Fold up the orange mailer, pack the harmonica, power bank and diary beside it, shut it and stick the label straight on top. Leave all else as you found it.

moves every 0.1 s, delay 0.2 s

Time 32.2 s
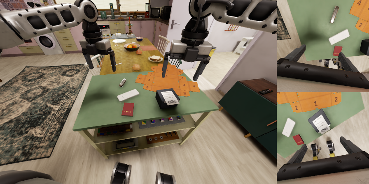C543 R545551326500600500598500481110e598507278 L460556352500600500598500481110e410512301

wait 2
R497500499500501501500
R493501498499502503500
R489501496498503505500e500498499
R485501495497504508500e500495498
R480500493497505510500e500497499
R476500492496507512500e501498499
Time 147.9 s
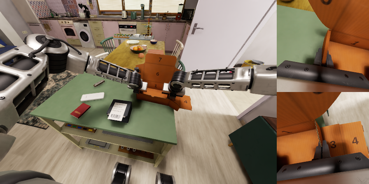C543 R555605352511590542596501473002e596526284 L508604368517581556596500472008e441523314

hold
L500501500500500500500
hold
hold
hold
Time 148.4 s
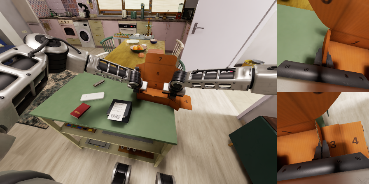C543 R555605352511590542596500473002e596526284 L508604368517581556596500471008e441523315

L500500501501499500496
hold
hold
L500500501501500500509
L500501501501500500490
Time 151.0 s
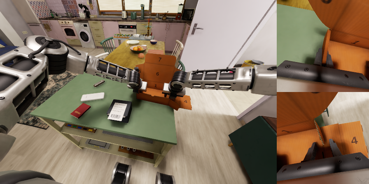C543 R555604352511591541596500473056e596526285 L508605369518581556596499471008e440525315

R502470493490501502500
R503472490490501502500
R510481483491501502500
R518491475492501502500e521488483
R524498469493500502500 L494534500501500501500
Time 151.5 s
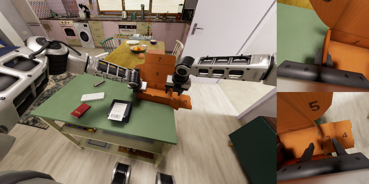C543 R556592348508595529596500471061e599520283 L508605369518581556596499471008e440525315

R525501466494500501500
R520502465494500501500
R511502466494500501500
R495503468493500502500
R483506471493500502500
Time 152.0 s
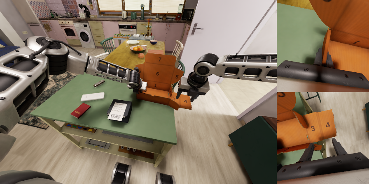C543 R567589331506598518596500471061e612517271 L508605369517581556596499471008e440525316

R483515480494500501500e497501504
R490523490496500501500
R501526501496500501500
R509524508496500501500
R515516516497500501500 L494534500
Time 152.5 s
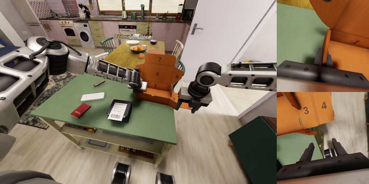C543 R562595317503600509596500471061e614519270 L508605369517581556596499471008e440525316

R519508521497500501500
R517503527
R512502529
R503502531
R495502531e481502518
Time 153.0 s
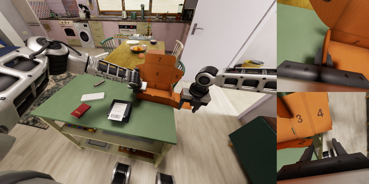C543 R570600326501600504596500471061e612523272 L508605369517581556596499471008e440525316

R487502529e477500520
R481503526
R476504519
R473504512
R474503505
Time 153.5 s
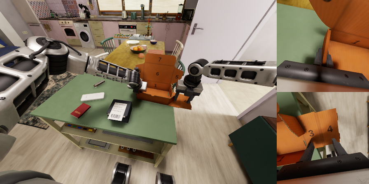C543 R566599339501600505596500471060e603524280 L508605369517581556596499471008e440525316

R477503499
R487502499
R497502501
R513503504
R525503503
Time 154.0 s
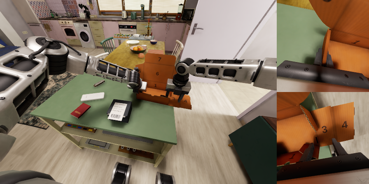C543 R555600341501600505596500471060e596525285 L508605369518581556596499471008e440525315

R531504495
R528503488e522494484
R522503486
R515503489
R508503494
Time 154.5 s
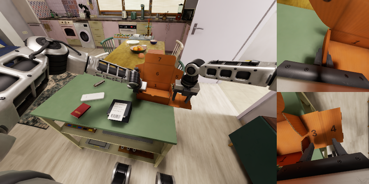C543 R566600338501600505596500471061e604524279 L508605369517581556596499471008e440525315

hold
hold
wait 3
R500503503
R500503504
hold
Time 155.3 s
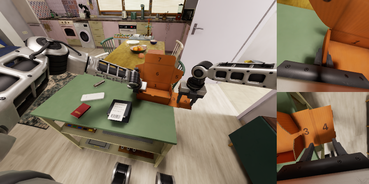C543 R570600334501600505596500471061e608524276 L508605369517581556596499471008e440525315

hold
hold
R500502508499500500500 L494532499
R501502515 L494530499
R500501523498499500500 L495527499
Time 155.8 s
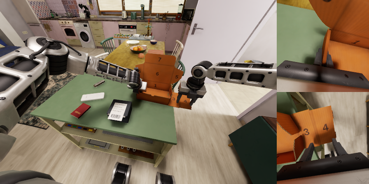C543 R570600335501600505596500471061e608524276 L508605369517581556596499471008e440525315

R499500527 L495523499
R493501524 L495521499
R488501518 L495519499
R484501512
R483502508
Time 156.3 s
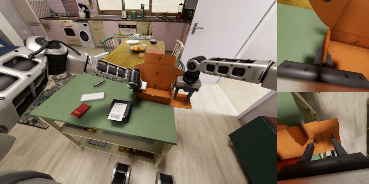C543 R568599346501600503596500472061e600526282 L507605369517581556596499472008e440525315

R485502505
R489502504
R499501501
R510500498
R524499495e515494492
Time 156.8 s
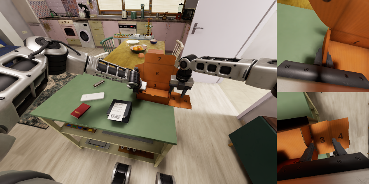C543 R562599348501600503596499472061e594527285 L507605369517581556596499472008e440525315

R535498492499500501500 Le503508501
R544498489498500502500
R549500487497500502500
R550505487
R548509487
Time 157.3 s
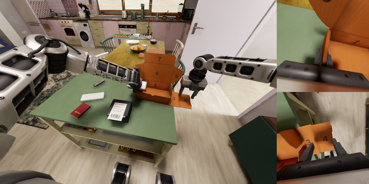C543 R581597343499600501596501472061e606525278 L507605369517581556596499472008e440524315

R539511489499500500500e516502485
R528510493
R514507498
R505504500
hold
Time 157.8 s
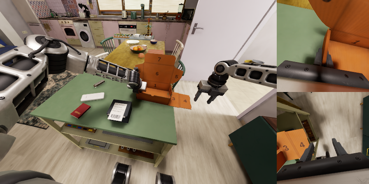C543 R598601338499600500596501472061e613527271 L507605369517581555596499472008e440524315

hold
R499501501
R498501501
R491499505
R481497509
R469494514501500499500
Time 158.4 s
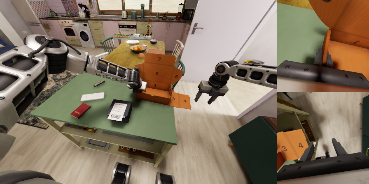C543 R597601339499600500596501472061e613527271 L507605369517582555596499472008e440524315

R462492518502501498500
R460493518
R463496517501500499500e477496517
R467499514e477498517
R470501513e478501515
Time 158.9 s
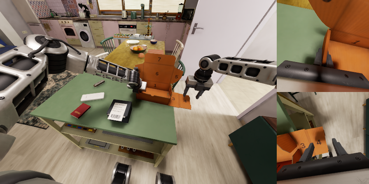C543 R579597346501600502596500472061e603526280 L507605369517582555596499472008e440524315

R473502512e480503512
R475502510e481501511
R478502508
R481503507
R486503506 L497519499
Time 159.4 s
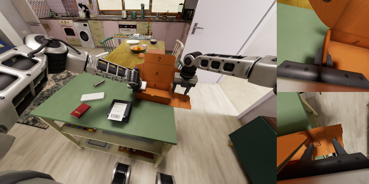C543 R566597351501600503596500472061e594527285 L507605369517582555596499472008e440524315

R491502504
R501501500
R510501496
R517501491
R519501487
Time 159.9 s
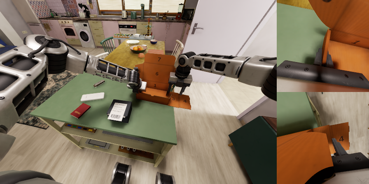C543 R563598352501600503596500472061e591527287 L507605369517582555596499472008e440524315

R512502483
R502502482
R491502488
R486501496e496495502
R482501501
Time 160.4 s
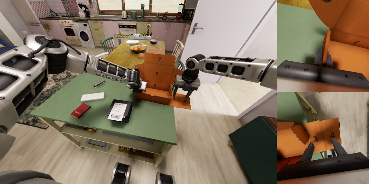C543 R566598344501600503596500472061e600525282 L507605369517582555596499472008e440524315

R481501504
R485502504
R491502503
R504502501
R516501499
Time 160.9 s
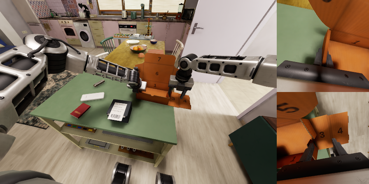C543 R558597345501600503596500472061e595524285 L507605369517582555596499471008e440524315

R529501496
R539501495
R546502495498500501500e523499483
R550503495497500502500e521499483
R551506494
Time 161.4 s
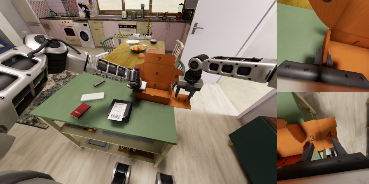C543 R572597343501600503596500472061e602525280 L507605369517582555596499472008e440524315

R549510492498500501500
R539512492
R527510494
R513506497
hold
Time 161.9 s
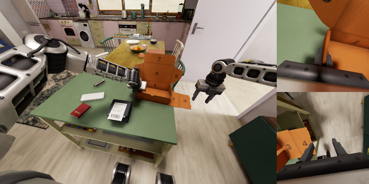C543 R596600338498600500596501472061e612527272 L507605369517582555596499471008e440524315

R500502501
hold
R498501502500500500500
R490499506503500499500
R481496512505500498500
R469493518508500496500e489491511
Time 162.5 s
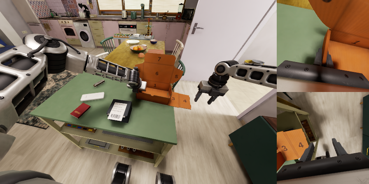C543 R598601338499600500596501472061e614527270 L507605369517582555596499472008e440524315

R461491523511500496500e485490515
R458493524512500496500e484492514
R460497522511501496500e481495516
R461500519510500497500
R464501515509500497500
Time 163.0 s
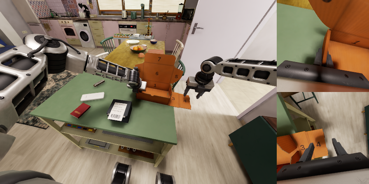C543 R581597347505599516596500472061e608524276 L507605369517582555596499472008e440524315

R467504510508500498500
R470506509507500498500
R476507513506500499500
R481505519505500499500
R489503521504500499500e482501510
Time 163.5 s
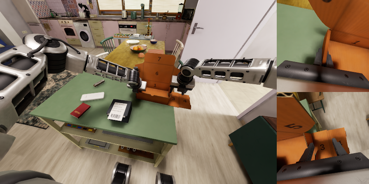C543 R563598354510594532596499471060e599523282 L507605369517582555596499472008e440524315

R495502517503500499500e487500507
R500501507500500500500
R503501495497500501500
R511501483493500502500
R520501475488500503500
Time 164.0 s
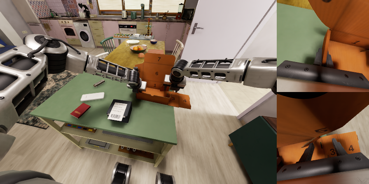C543 R557599361512592537596500471061e592525287 L507605369517582555596499472008e440524315

R525501473484500504500
R523501474483500505500
R510503476483500505500
R494504479484500505500
R479504489488500503500
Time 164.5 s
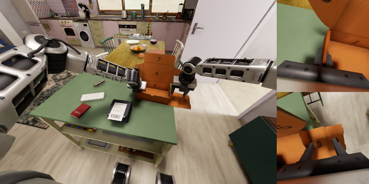C543 R567598348505599514596500471061e601525281 L507605369517582555596500472008e440524315

R472503498492500502500e479500512
R470502499495500501500e480499511
R473501495496500501500
R479502491497500501500
R485502491498500501500
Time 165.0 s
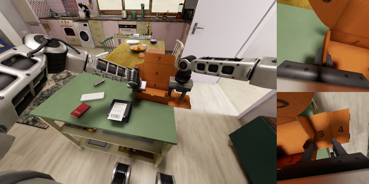C543 R557599343500600498596500471060e594526285 L507605369517582555596499471008e440524315

R495502497
R505501504500500500500
R519501510502500499500
R532500512504500499500
R541499507504500499500
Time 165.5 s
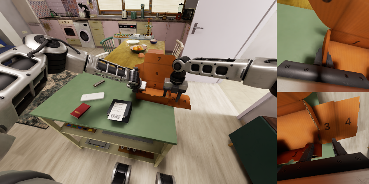C543 R552599340499600495596500471061e592526286 L507605369517582555596499471008e440524315

R545497500504500499500e528495482
R549497496502500500500e527494482
R552499495499500501500
R554504494498500501500
R552509493498500501500
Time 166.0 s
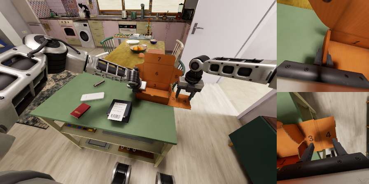C543 R576598342500600502596501471061e607525277 L507605369517582555596499471008e440524315

R542511493
R529510494
R515507497
hold
R500501501
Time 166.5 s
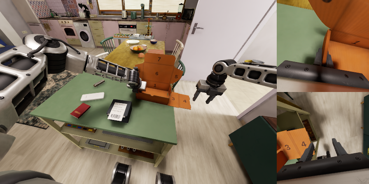C543 R597601337498600500596501471061e614528270 L507605369517582555596499471008e440524315

hold
R500502501500500500490
R499505503
R499509504e496501504
R498513507500500501500e494503507
R497516508
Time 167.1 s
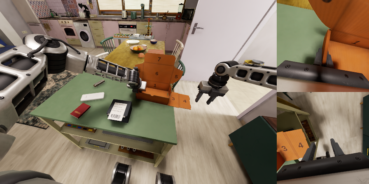C543 R598602338499600500596501471051e613529271 L507605369517582555596499471008e440524315

R496515508500500501500
R493510507
R490506505
R488503505
R490500504500500501500
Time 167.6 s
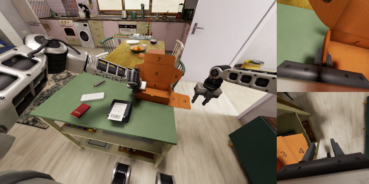C543 R596608341497600501596503471051e610532274 L507605369517582555596499471008e440524315

R494499503500500502500
R494495503501499506500
R493491503503499511500
R492489503504500516500
R490489503505500518500
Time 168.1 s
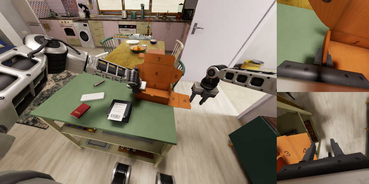C543 R592607342492600502596508472050e611532273 L507605369517581555596499472008e440524315

R484490505505500519500
R478491506505499519500
R473493508505499518500
R471495508505500516500
R476492508505500517500e501508498
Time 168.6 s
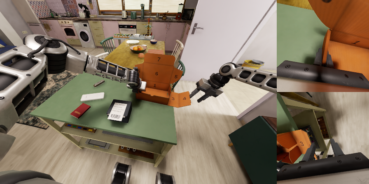C543 R588601344465593510589537473050e615535269 L507605369517581555596500472008e440524315

R480489507505500518500
R479488509506501517500
R477489510507503515500
R479490511507503511500
R484493509505503507500
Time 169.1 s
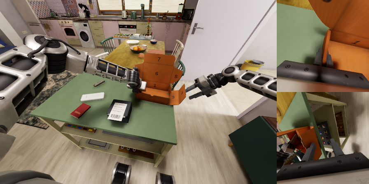C543 R576596347438577519573564478050e616540267 L507605369517581556596500472008e440524315

R491497507
hold
R499502503500501500500
hold
hold
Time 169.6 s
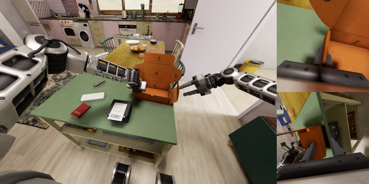C543 R569592350431567526565574481051e616543266 L506605369516581556596500473008e440524315

R495502503500501500500
R489501505501501501500
R482501507502502501500
R477501508502503501500e497498504
R475502507502503500500
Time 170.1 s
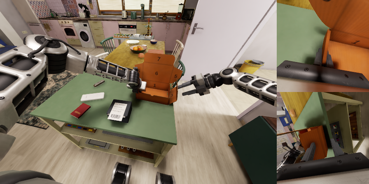C543 R566591351430565529563576482051e616543266 L506605369516581556596500473008e440524315

R476503505503504498500
R480503504504506495500
R484504503504508493500
R488504503505509489500
R491504503505508486500
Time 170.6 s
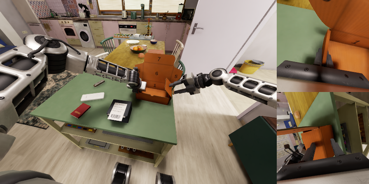C543 R554590354435565539563575481051e616540267 L507605369517581556596500472008e440524315

R492502503504506485500
R494504502503505483500e487465515
R496505502502505482500e484465515
R497505502502505482500
R498506503502505482500
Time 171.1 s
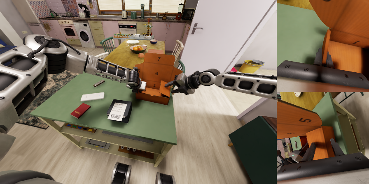C543 R551591355456574551576561478050e613528271 L506605369517581556596500472008e440524315

R499506503502504482500
R499507503502503482500
R500507503502503482500
R500506503502502485500
R500505503501501489500
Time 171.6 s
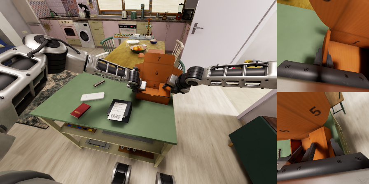C543 R549592356485581557590535474050e604519278 L506605369517581556596500472008e440524315

R501504502500501494500
hold
hold
R501504502500500497500e494496503
R501507502500500493500
